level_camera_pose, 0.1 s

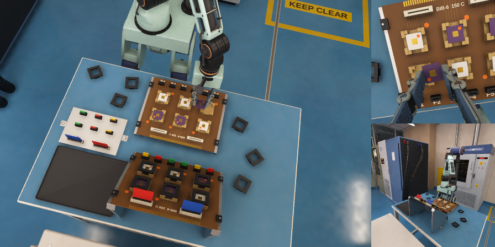R 129 974 518, -2 99 -12, -99 0 14, 34. Base. Camera 1918, 7 91 40, 100 -7 0
R532743379498599488401500514034 B500500500

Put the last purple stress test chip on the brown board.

R540747381499599487402501521025
